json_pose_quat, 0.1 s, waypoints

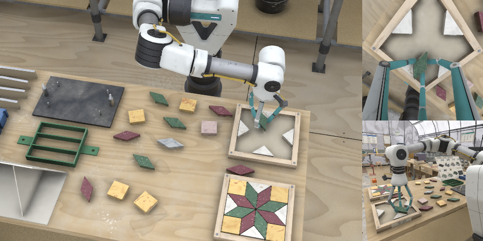R 376 228 39, 0 0 -100, 21 -98 0, 38, tips 0 -27 200, 17 10 200, -25 14 200. Base. Camera 1487 98 1446, -61 -8 -79, -12 99 -1
{"arm": {"position": [0.376, 0.228, 0.039], "rotation": [0.000, -0.995, -0.104, 0.000], "gripper": 0.038, "thumb": [0.000, -0.027, 0.200], "index": [0.017, 0.010, 0.200], "middle": [-0.025, 0.014, 0.200]}, "base": [0.000, 0.000, 0.000]}

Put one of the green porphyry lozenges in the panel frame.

{"arm": {"position": [0.376, 0.228, 0.034], "gripper": 0.023, "thumb": [0.000, -0.022, 0.199], "index": [0.016, 0.009, 0.200], "middle": [-0.020, 0.010, 0.199]}}
